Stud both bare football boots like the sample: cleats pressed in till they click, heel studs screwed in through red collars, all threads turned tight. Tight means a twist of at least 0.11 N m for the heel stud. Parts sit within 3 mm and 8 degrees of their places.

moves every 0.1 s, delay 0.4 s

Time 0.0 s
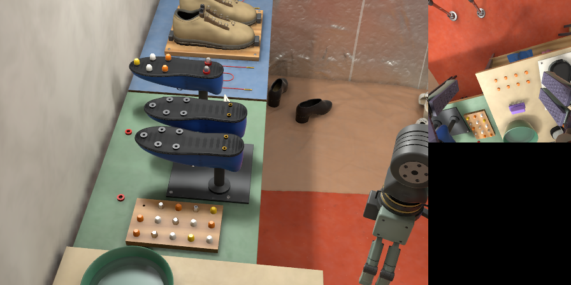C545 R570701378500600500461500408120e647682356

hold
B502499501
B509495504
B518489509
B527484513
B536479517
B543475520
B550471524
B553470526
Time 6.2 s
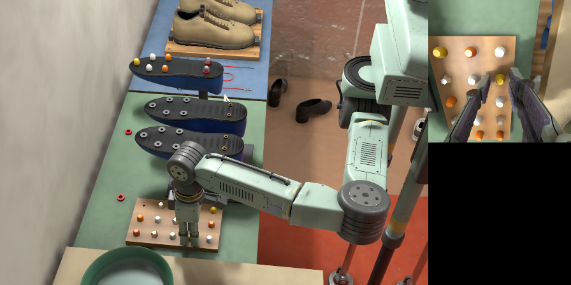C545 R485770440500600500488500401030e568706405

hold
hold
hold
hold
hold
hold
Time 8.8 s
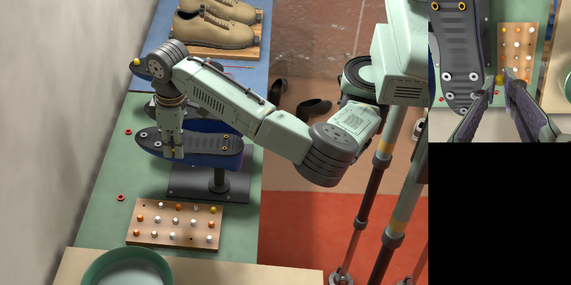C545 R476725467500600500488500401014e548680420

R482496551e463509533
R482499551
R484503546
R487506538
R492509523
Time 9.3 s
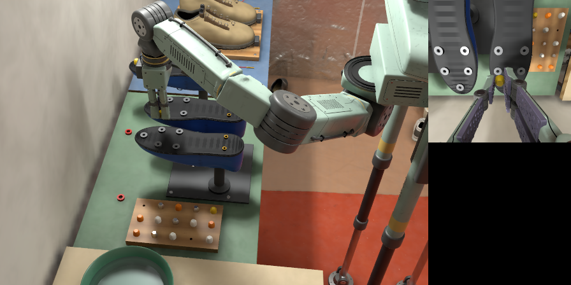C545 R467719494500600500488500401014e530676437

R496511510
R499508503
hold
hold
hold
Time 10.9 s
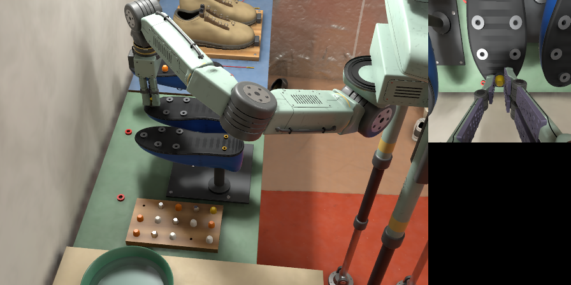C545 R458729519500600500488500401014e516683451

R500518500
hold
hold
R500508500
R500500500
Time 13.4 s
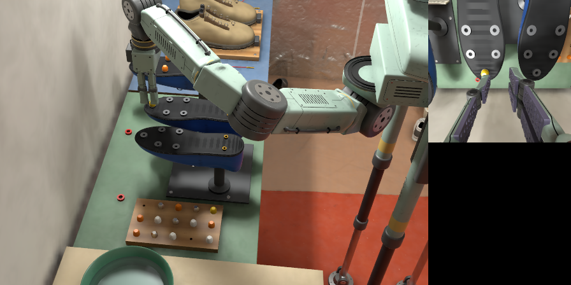C545 R459718509500600500488500401030e520679447

R505514446e523512473
R504520449e522514475
R504527451e521516477
R503535458e518519480
R503542465e515523482
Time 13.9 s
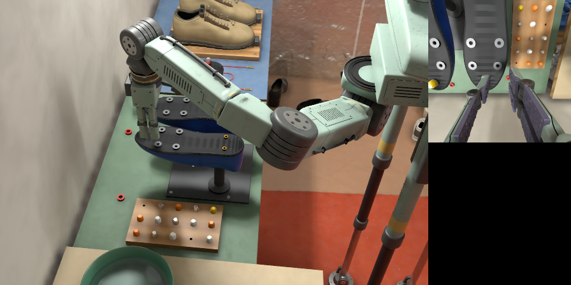C545 R461721482500600501488501401030e533682430

R503549475e511525485
R501553486e508526488
R500553493e503525492
R500549498e502523494
R500538500
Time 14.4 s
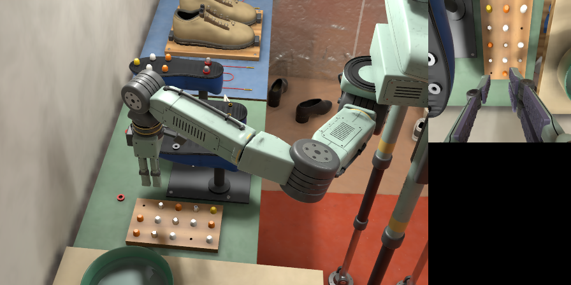C545 R463739457500600500488500401030e543691418

R500525500
R500513500
R501505500
hold
hold
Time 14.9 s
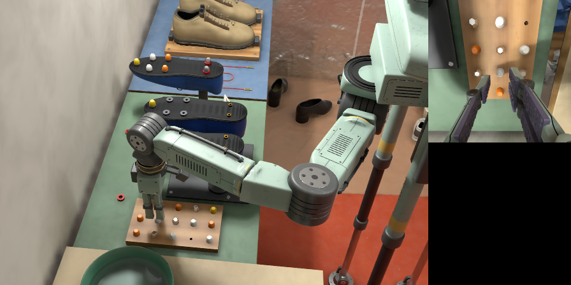C545 R463763454500600500488500401030e545704414

hold
R500506500
R500512500
R500514500
R500510499
R500505500
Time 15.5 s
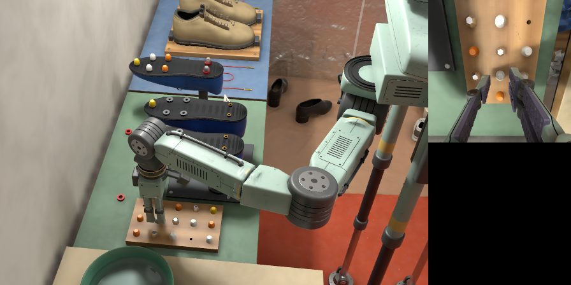C545 R464765454500600500488500401030e545706414

R500503500
hold
hold
R500500500500499500470
hold
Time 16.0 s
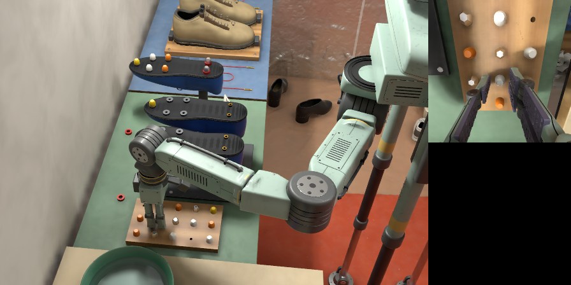C545 R464771454500600500488500401030e545709413

R500500500500500500500
hold
hold
hold
hold
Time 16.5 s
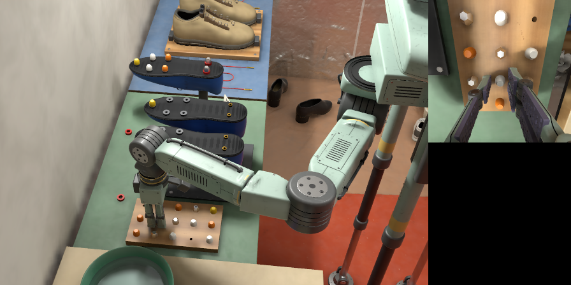C545 R464771454500600500489500401024e545709413

hold
R500499500
R500493500
R500485500e500490501
R500472500e500483502
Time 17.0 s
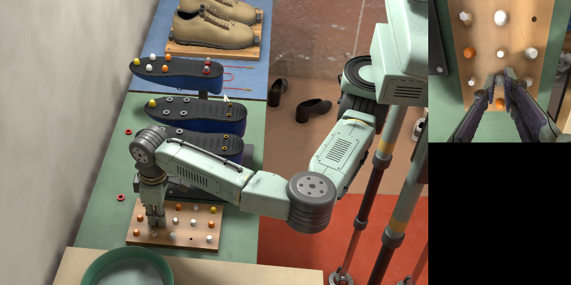C545 R464771454500600500489500401014e545709413

R500460500e500479503
R500450500e501474504
R500446502e499473506
R501444509e496473509
R501447517e493474512
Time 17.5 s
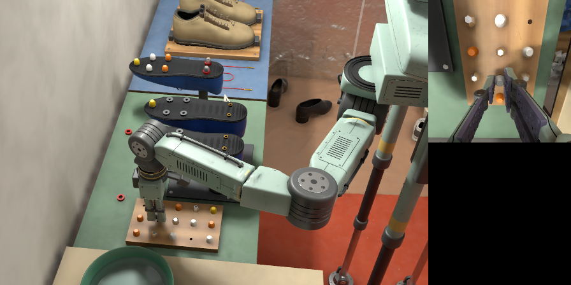C545 R464765454500600500489500401014e545705414

R501453528e489475515
R502458538e486475518
R503468546e484480519
R503475551e482483521
R503482554e480486523
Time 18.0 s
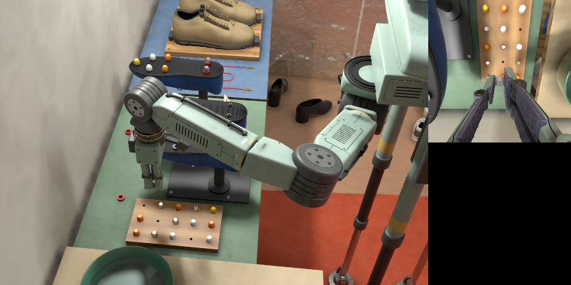C545 R464737457500600500489500401014e544692417

R503488555e479488524
R504492558e478490526
R504495557e478492527
R503501551e480495525
R502505544e483498521
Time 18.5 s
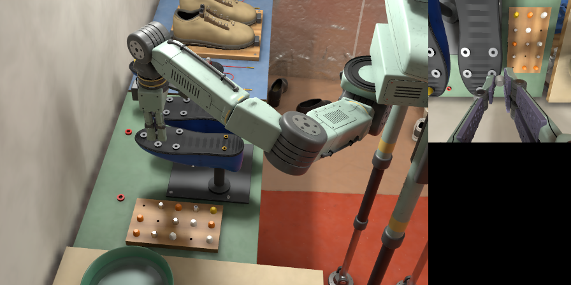C545 R466721481500600500489500401014e536681428

R501510528e489501513
R501511513
R500508503
hold
hold
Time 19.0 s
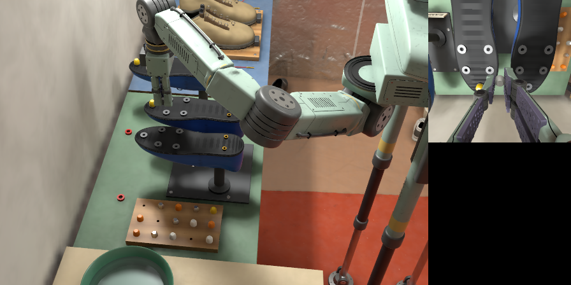C545 R468719509500600500489500401014e525677442

hold
R500509499
R500517500
R500519500
R500514500
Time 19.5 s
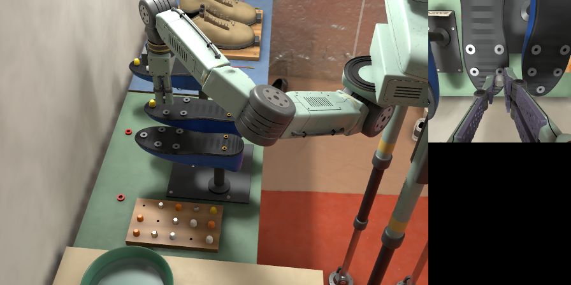C545 R468722512500600500489500401014e523678443

R500510500
R500508500
R500508500
R500509500
R500513500e500503498
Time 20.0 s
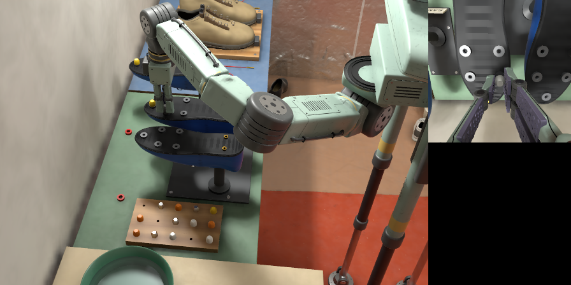C545 R468729512500600500489500401014e522682441

R500517500e500504498
R499518500
R499517500
hold
hold
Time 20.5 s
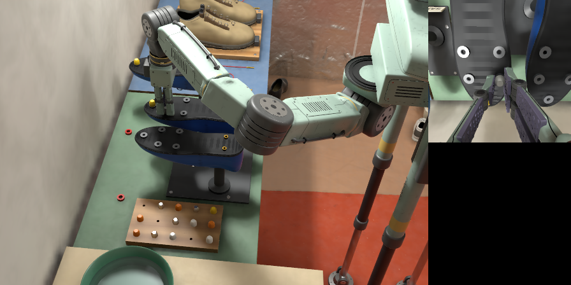C545 R468731512499600500489500401014e522683441

R499507500
R499499500
R500498500
R500497500
hold
hold
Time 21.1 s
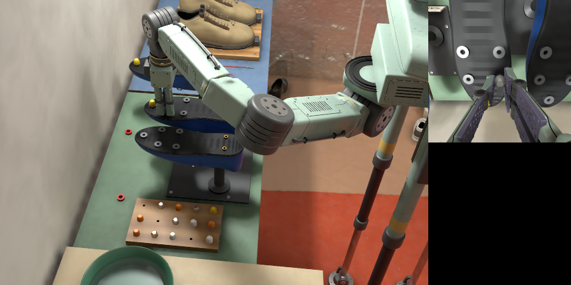C545 R468732512499600500489500401014e523682441

R500497500500500500513
hold
hold
hold
hold
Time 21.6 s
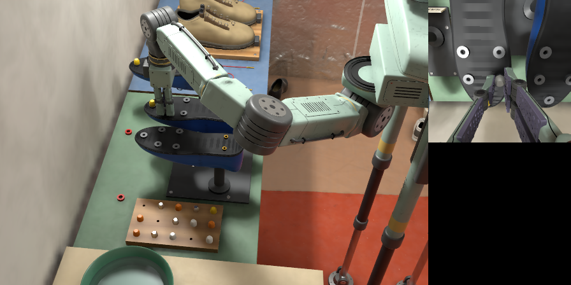C545 R468732512500600500489500401014e522683441

R500501500
R500498500500500500503
R500492500
R501482498
R502474493e507487500
R505473482e514487492
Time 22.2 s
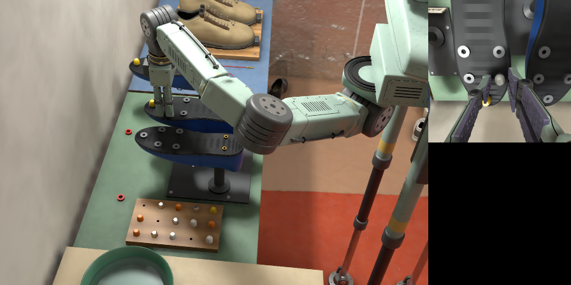C545 R468731512500600500489500401027e522682441

R510479467e521492480
R514489455e527499471
R516497448e532504467
R517503447e533508467
R516507448e533511469
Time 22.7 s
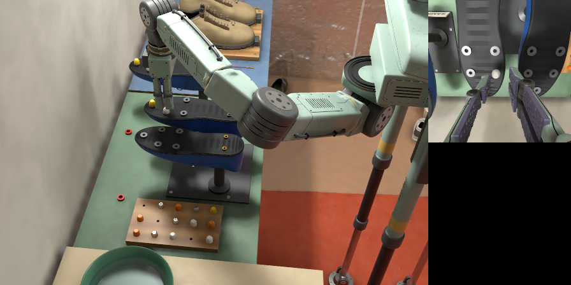C545 R468722510500600500489500401030e525678440

R516511447e534513470
R516515450e533515474
R515521451e534517475
R514527455
R512535461
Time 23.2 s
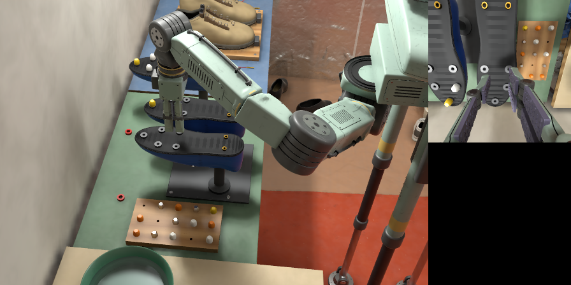C545 R477720483499600500489500401030e542680423

R510543468
R507549477e517525488
R504552487e511522492
R502552494
R501547498
